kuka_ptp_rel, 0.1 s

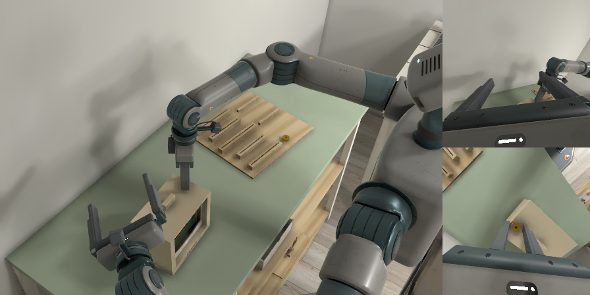R joints 93 -5 -94 72 -86 87 -139, 604 158 184, 0 1 -100, -59 81 0, 36. L joints -13 68 34 117 -64 41 -10, 570 437 408, 77 -63 -11, -54 -74 41, 128. Torso joints 723. Base. Camera 32 896 1223, 38 -61 -70, -83 -55 4

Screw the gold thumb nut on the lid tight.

R: PTP_REL {A1 -0.01, A2 0.02, A3 0.08, A4 -0.02, A5 0.06, A6 0.06, A7 -1.34}
